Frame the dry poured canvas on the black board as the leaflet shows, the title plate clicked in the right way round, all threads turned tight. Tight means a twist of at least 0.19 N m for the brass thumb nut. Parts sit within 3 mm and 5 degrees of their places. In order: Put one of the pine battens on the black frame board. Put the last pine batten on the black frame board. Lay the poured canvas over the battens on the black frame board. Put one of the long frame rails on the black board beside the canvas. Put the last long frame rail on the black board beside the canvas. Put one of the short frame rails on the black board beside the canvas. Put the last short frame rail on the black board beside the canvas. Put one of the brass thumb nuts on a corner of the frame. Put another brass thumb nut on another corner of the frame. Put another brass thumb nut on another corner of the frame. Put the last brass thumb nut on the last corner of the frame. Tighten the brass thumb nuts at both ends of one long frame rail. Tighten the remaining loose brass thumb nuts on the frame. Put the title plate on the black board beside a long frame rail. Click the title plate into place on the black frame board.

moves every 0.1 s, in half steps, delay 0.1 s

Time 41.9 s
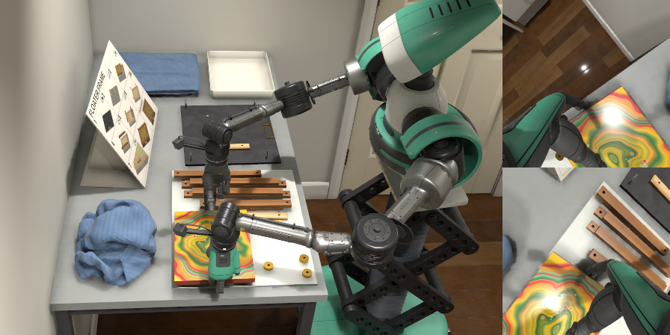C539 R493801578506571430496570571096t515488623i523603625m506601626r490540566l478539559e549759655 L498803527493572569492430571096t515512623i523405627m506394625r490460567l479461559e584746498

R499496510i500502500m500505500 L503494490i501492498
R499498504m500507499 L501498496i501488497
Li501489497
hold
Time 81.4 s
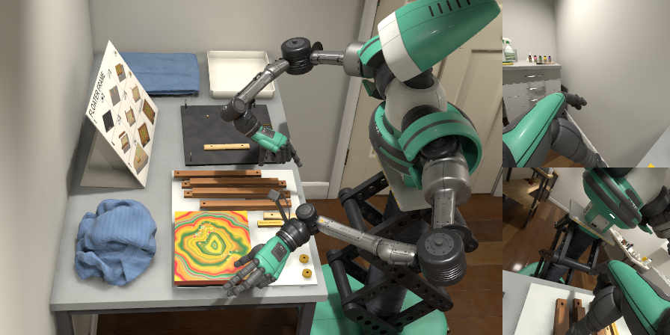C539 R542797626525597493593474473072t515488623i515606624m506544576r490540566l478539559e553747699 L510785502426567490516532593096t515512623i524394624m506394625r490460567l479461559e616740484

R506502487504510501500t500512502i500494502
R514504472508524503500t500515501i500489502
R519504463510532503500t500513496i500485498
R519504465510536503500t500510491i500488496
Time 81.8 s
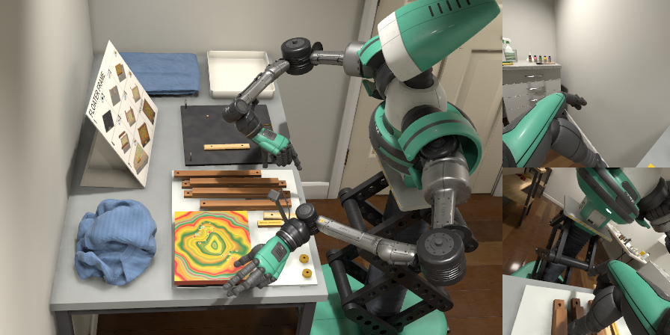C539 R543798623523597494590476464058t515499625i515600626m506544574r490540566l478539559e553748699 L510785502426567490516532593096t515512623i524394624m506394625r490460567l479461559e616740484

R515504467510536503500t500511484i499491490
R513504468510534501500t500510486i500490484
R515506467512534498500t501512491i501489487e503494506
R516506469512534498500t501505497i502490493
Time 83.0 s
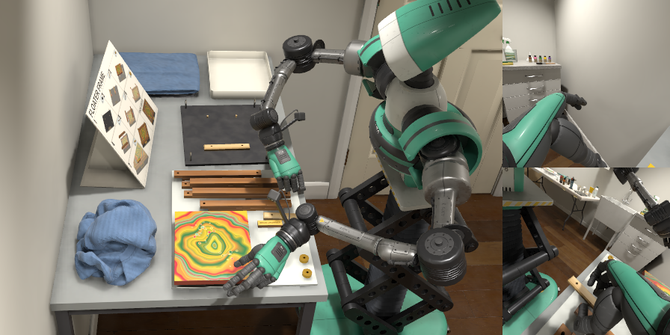C539 R553802603526597503536493407021t516522606i517570607m506544574r490540566l478539559e555747702 L510785502426567490516532593096t515512623i524394624m506394625r490460567l479461559e616740484

R516512469509534493500t501506499i501494499m500500497r500500497l501500497
R515516467507534493500t501500501i500501501m500499500r500500499l501500500
R512524472505528493500t500499501m500500502r500500502l500500501
R511534480503518495500r500500502
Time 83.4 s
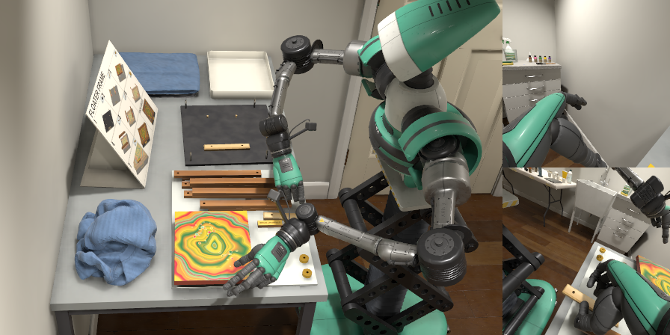C539 R557805596532595502511498401015t517525606i518566607m506543572r490540564l479539557e553747700 L510785502426567490516532593096t515512623i524394624m506394625r490460567l479461559e616740484

R506528489504510497500l500500501
hold
hold
hold
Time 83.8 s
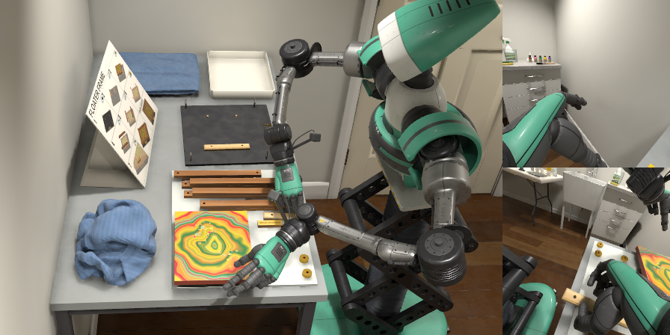C539 R558810593535594501502500400019t517523606i517570608m506544574r490540566l479539559e553749698 L510785502426567490516532593096t515512623i524394624m506394625r490460567l479461559e616740484

R504502499
R506506497
R507508495498500500500e497498496
R506508497
R502508500
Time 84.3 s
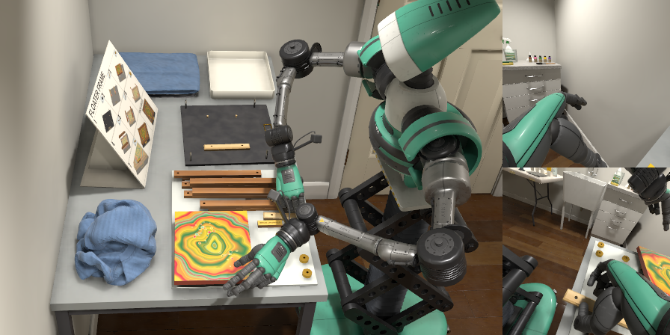C539 R559810592535594501502500400019t517523606i517570608m506544574r490540566l479539559e553749697 L510785502426567490516532593096t515512623i524394624m506394625r490460567l479461559e616740484

R500510500
R500512500
R500512500
R500510500
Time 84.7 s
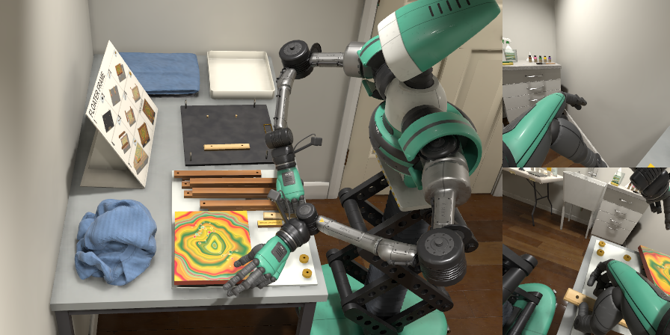C539 R559813592535594500502499400019t517523606i517570608m506544574r490540566l479539559e553750697 L510785503426567490516532593096t515512623i524394624m506394625r490460567l479461559e616740484

R500510500
R500512500
R500512500
R500510500
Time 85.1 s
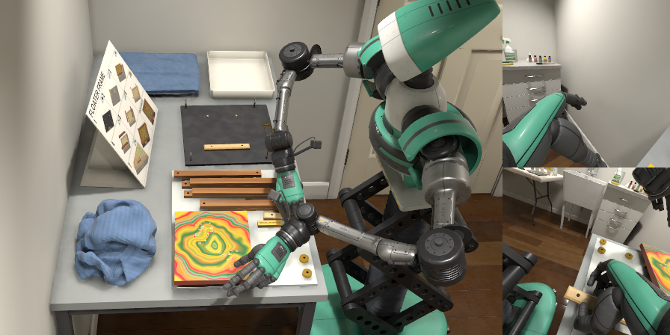C539 R559815592535594500502499400019t517523606i517570608m506544574r490540566l479539559e553751697 L510785502426567490516532593096t515512623i524394624m506394625r490460567l479461559e616740484

R500510500
R500510500
R500510500
R500510500
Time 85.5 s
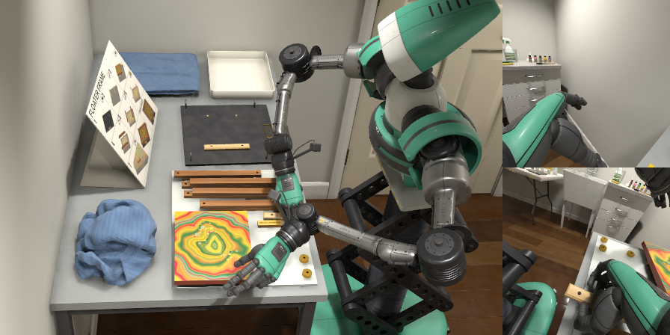C539 R559818592535594500502499400019t517523606i517570608m506544574r490540566l479539559e553752696 L510785502426567490516532593096t515512623i524394624m506394625r490460567l479461559e616740484

R500510500
R500510500
R500512500
R500512500
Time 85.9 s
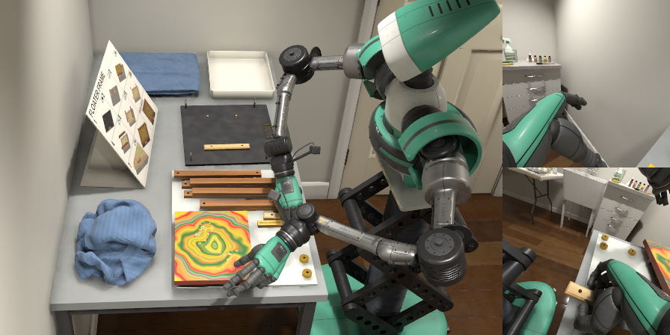C539 R559820592535594500502499400019t517523606i517570608m506544574r490540566l479539559e553753696 L510785502426567490516532593096t515512623i524394624m506394625r490460567l479461559e616740484

R500500500
hold
hold
hold
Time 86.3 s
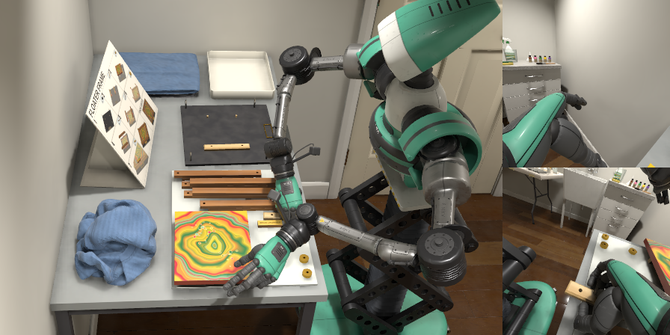C539 R559821592535594500502500400019t517523606i517570608m506544574r490540566l479539559e553754696 L510785502426567490516532593096t515512623i524394624m506394625r490460567l479461559e616740484

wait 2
Rt500501500i500499500
Rt500505500i500495500
hold
Ri500495500
Ri501495500
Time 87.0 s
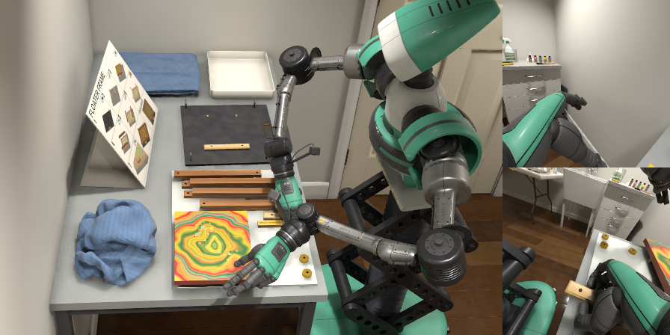C539 R559821592535594500502499400014t517526606i517567608m506544574r490540566l479539559e553754696 L510785503426567490516532593096t515512623i524394624m506394625r490460567l479461559e616740484

Rt500502500i501495500
Rt500499500i500499499
R502502500t500502499i500497498m500500498r500500499l500500499
Rt500505498i501495497m500500497r500500497l500500497
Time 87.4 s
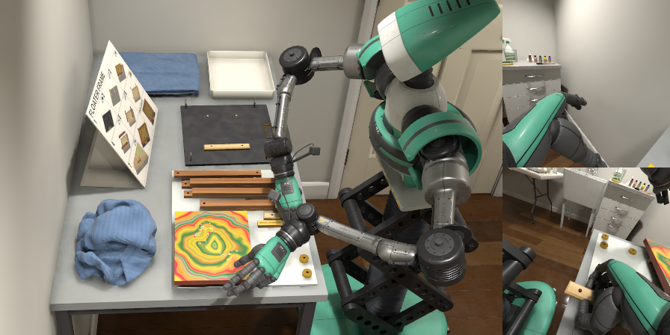C539 R559821592535594500502499400012t517527606i518563608m506544574r490540566l479539559e553754696 L510785502426567490516532593096t515512623i524394624m506394625r490460567l479461559e616740484

Rt500506498i501494497m500500497
Rt500507498i501492497m500500497r500500497l501500497
Ri501491497m500500497r500500497l501501498
Rm500500497l501501498
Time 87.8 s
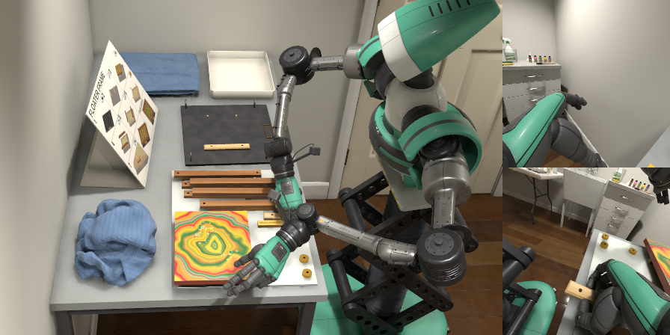C539 R559821592535594500502499400010t518529606i518563608m506544571r490540563l479539556e554754696 L510785503426567490516532593096t515512623i524394624m506394625r490460567l479461559e616740484

Rm500500497r500500497l500500498
hold
Rm500500497r500501497l500500498
hold
R500502500m500500497l500501498
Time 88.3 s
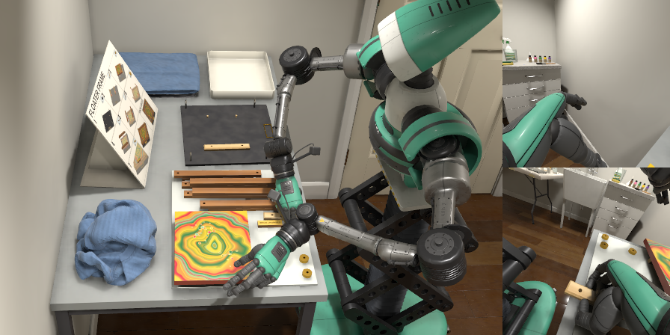C539 R559821592535594500502499400010t518529607i518563608m506544566r491540559l479540553e553754696 L510785503426567490516532593096t515512623i524394624m506394625r490460567l479461559e616740484

R500480500m500501498r499501499
R498450502500502500500
R490432514500514500500t500505497i501493496m500501499r499501499l500501499
R480434529500526500500t500503498i501495498r500501499
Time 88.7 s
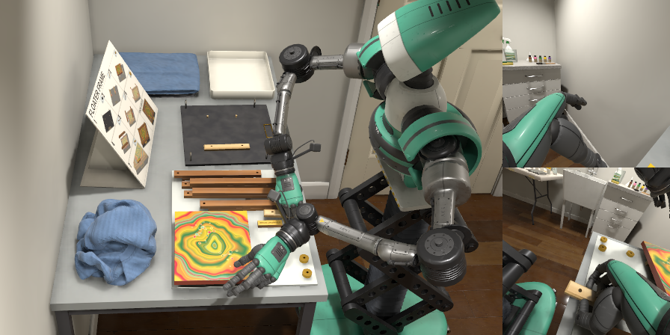C539 R559818592535594500502499400010t517529607i518563608m506544563r490541557l478541551e553752697 L510785502426567490517532593096t515512623i524394624m506394625r490460567l479461559e616740484

R472448541500534500500m500500501r500501500l500500501
R467466549500536500500i501494497l500500501
R463480552500536500500t500504498i501493497m500500501r500501500e536472555
R461488552500536500500t500502498i501495497m500500499
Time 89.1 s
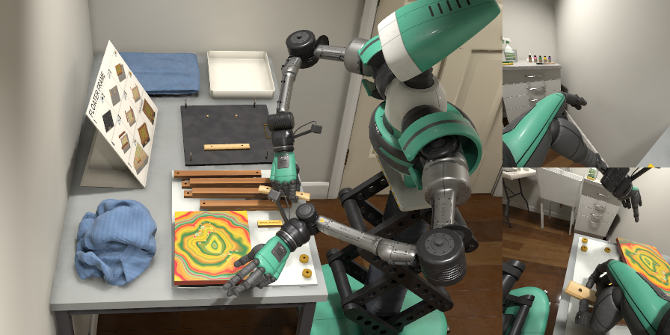C539 R554805599533594493481499402011t518529607i518563609m506545563r490542557l478541551e559745709 L510785502426567490517532593096t515512623i524394624m506394625r490460567l479461559e616740484

R461494552500536500500m500499500
R463498552500536500500i501495498r500500501
R465500552502534500500m500500501
R465500550502534500500m500500501l501499501
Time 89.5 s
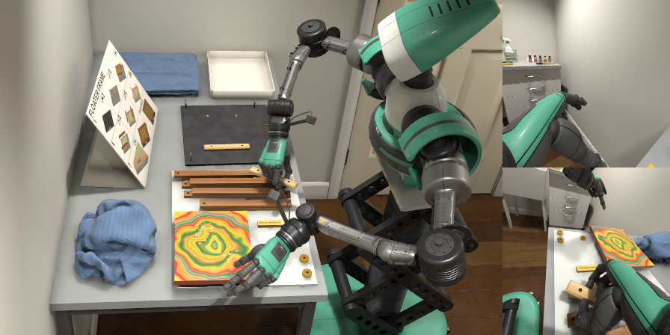C539 R544803611530594483452499412010t518529607i518564608m506544564r490543557l478542552e568741719 L510785502426567490517532593096t515512623i524394624m506394625r490460567l479461559e616740483

R465498548500536500500
R466500545500536500500
R466500545500536500500
R466500545500536500500
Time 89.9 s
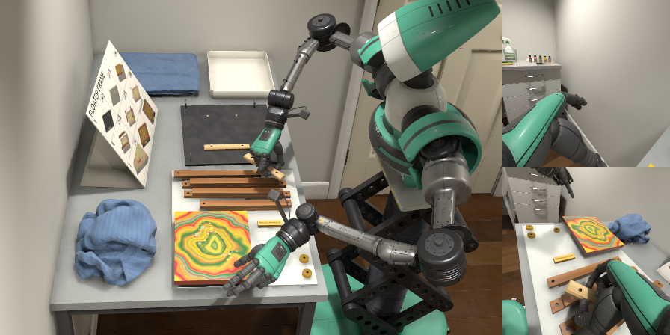C539 R536803621524594476430499428010t518529606i518564608m506544565r490543558l478541553e576739726 L510785502426567490517532593096t515512623i524394624m506394625r490460567l479461559e616740483

R466498545500536500500
R468498545500536500500
R468500545500536500500
R468500543500536500500
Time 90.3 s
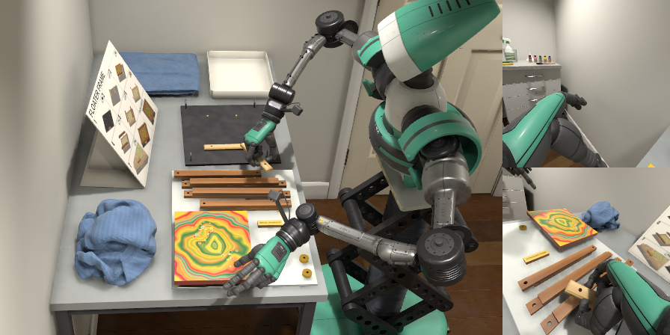C539 R529803629518594470415499447010t518529606i518564608m506544565r490543558l479541553e583738730 L510785502426567490516532593096t515512623i524394624m506394625r490460567l479461559e616740483

R468498543500536500500
R470500543502536500500
R472500544502536500500
R472498544500536502500t499502499
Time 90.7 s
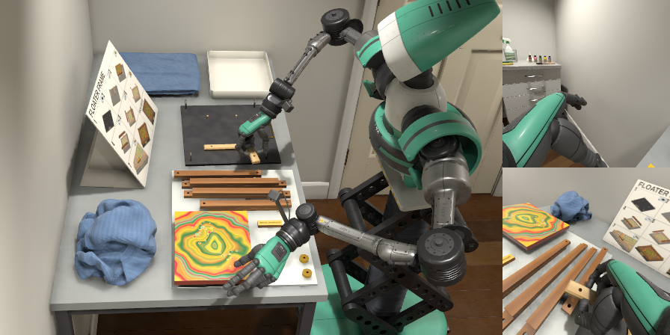C539 R521803640508594466403500475010t518529606i518564608m506544565r490543558l479541553e587737732 L510785503426567490516532593096t515512623i524394624m506394625r490460567l479461559e616740483

R472500546500536502500
R472500546500536500500
R472498546500536500500
R474500546500536500500
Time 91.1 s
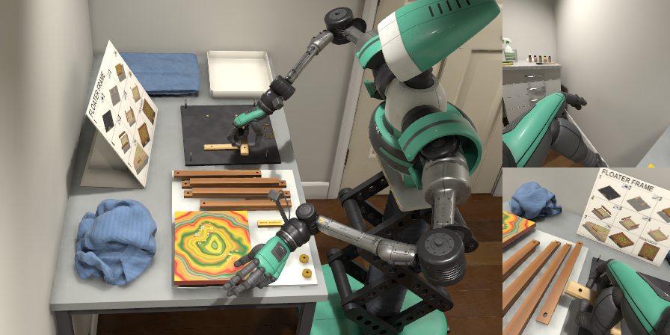C539 R515803649500594465400499499010t518529607i518564608m506544565r490543558l479541553e590736733 L510785503426567490516532593096t515512623i524394624m506394625r490460567l479461559e616740483

R474500546500536500500
R475500548502536500500
R477498548502536500500
R477498548500534500500
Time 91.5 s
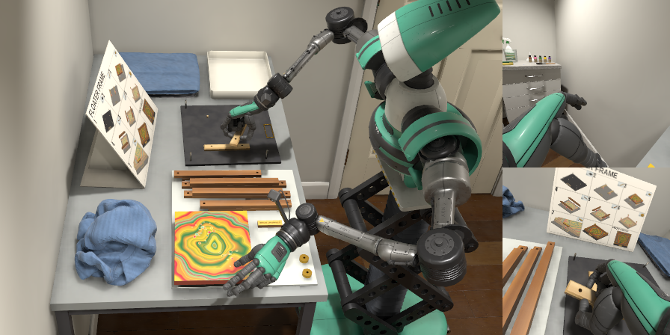C539 R508803661489594467404500530010t517529607i518564608m506544565r490543558l479541553e590736733 L510785503426567490516532593096t515512623i524394624m506394625r490460567l479461559e616740484

R477500550500536500500
R479500552500536500500
R479500552500536500500e492496497
R478500554502536500500
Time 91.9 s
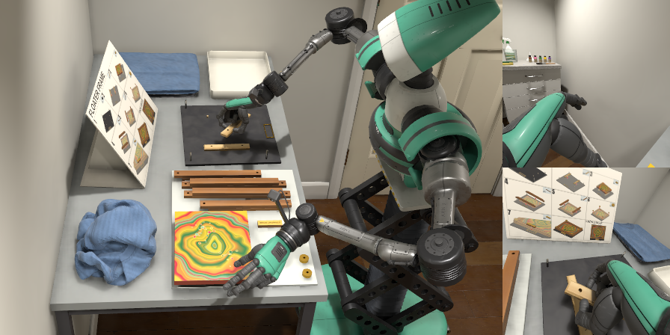C539 R503803670482594470414500551010t517529607i518564608m506544565r490543558l479541553e590736733 L510785503426567490516532593096t515512623i524394624m506394625r490460567l479461559e616740484

R476498554502536500500
R478500554500536500500
R476498554500536500500
R476498556500536500500
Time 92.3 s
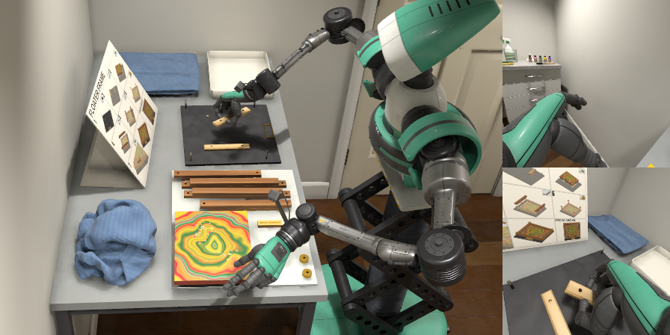C539 R497803684474594477434500575010t517529607i518564608m506544565r490543558l479541553e588736732 L510785502426567490516532593096t515512623i524394624m506394625r490460567l479461559e616740483

R474502558500536500500
R474504560502536500500
R472508561502536500500
R472514561500536500500
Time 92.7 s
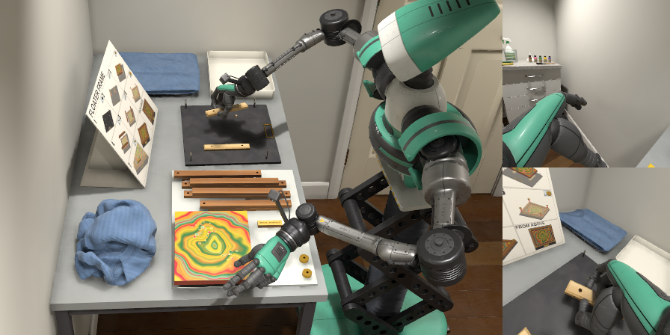C539 R491803697469594485456500590010t517529607i518564608m506544565r490543558l479541553e584737730 L510785502426567490516532593096t515512623i524394624m506394625r490460567l479461559e616740483

R476528556500536502500
R481544547502534502500e469514480
R489550532502524500500t500503498i501494497
R494548513500510500500t500504498i501493497m500501499r500500499l500501499
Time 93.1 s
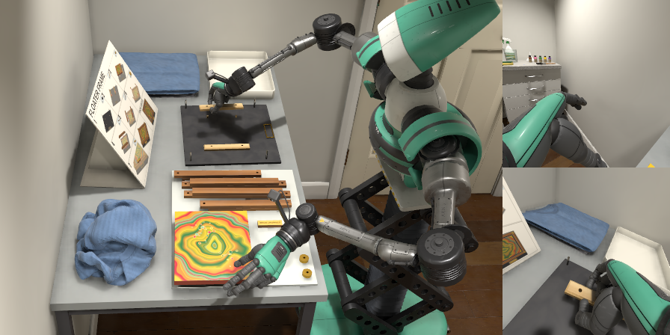C539 R486810709465594494482500598010t517529607i518564608m506544565r490543558l479541553e579740727 L510785503426567490516532593096t515512623i524394624m506394625r490460567l479461559e616740483

R501534504
R500512500t500502499i501495498
hold
Rm500499501
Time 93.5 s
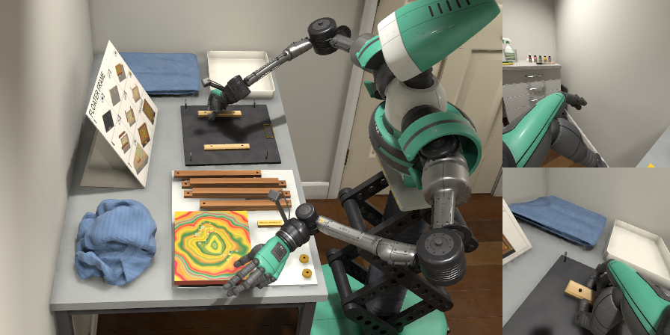C539 R485817711465594495486500599011t518529607i518563608m506545564r490543557l478542552e576742725 L510785503426567490517532593096t515512623i524394624m506394625r490460567l479461559e616740484

Rr500500501l501499501
R505500503500502498500
R509502507
R509504507499502496500
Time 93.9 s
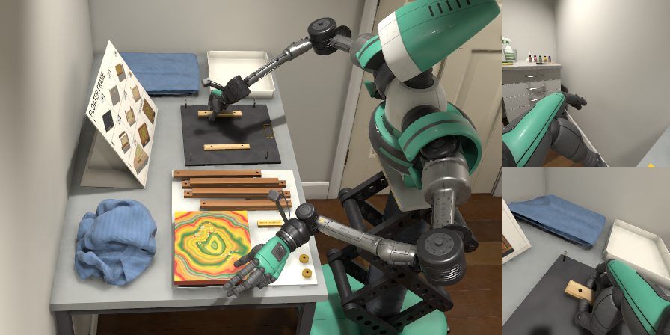C539 R485817711466594495487500599010t518529607i518563608m506544565r490543558l479541552e576742725 L510785502426567490516532593096t515512623i524394624m506394625r490460567l479461559e616740484

R511504506501502496500
R507500505
R505500503500500498500
hold
